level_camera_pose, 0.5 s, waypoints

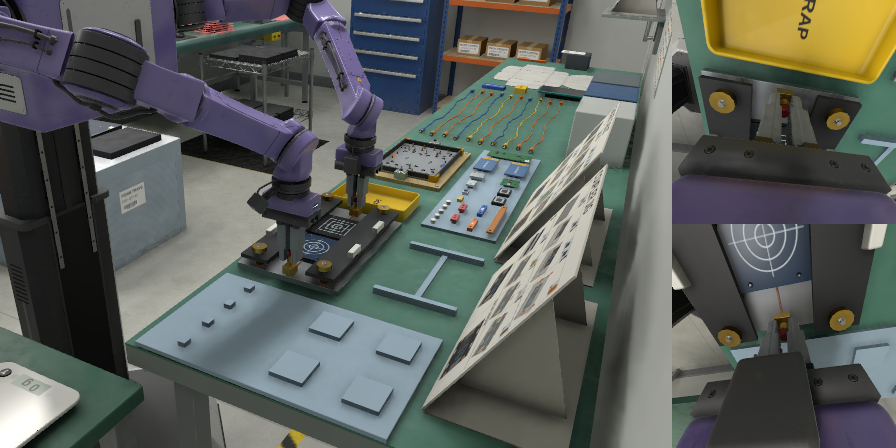R -61 544 989, 0 100 0, 90 0 -43, 13. L 69 548 1256, 0 100 0, 90 0 -44, 13. Base. Camera 597, 2 44 90, 100 -4 0
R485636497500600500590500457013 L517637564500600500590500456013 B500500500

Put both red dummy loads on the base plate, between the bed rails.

R484636497500600500590500456000 L517637564500600500590500457000
